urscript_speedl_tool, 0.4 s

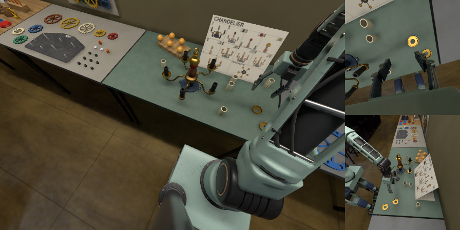R 445 497 375, 0 100 2, 88 1 -48, 82. Base. Camera 683, 0 90 44, 100 0 0

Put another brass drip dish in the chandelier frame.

speedl(in_tool([0.040, 0.131, 0.162, 0.00, -0.06, 0.36]), a=5)
rq_move(104)
set_base([0.000, 0.000, 0.000])
